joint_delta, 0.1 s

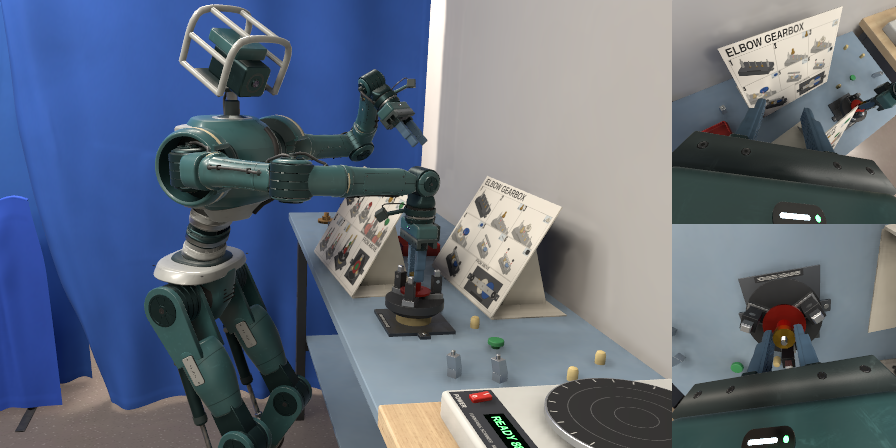R joints 93 22 -96 71 -85 87 -166, 554 -113 116, -1 0 -100, -57 82 0, 28. L joints 78 65 -33 125 -101 99 41, 443 279 367, 70 -12 -70, -17 -99 1, 50. Torso joints 403. Base. Camera 906 -1562 580, -34 91 -23, 93 36 3

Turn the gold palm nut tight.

R501501499500502499659472 B500500500
